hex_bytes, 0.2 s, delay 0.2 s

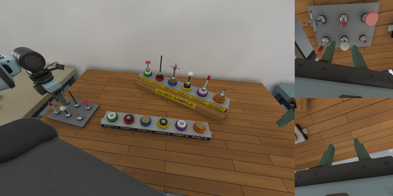R 474 338 216, 1 100 -1, 98 -1 -20, 51. L -403 405 386, 1 100 0, 86 -1 -51, 42. Base. Head 24 45. Camera 517, 0 71 71, 100 0 0

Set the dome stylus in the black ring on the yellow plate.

80080080080080080089B7B48268D18008008009E7800800800800800
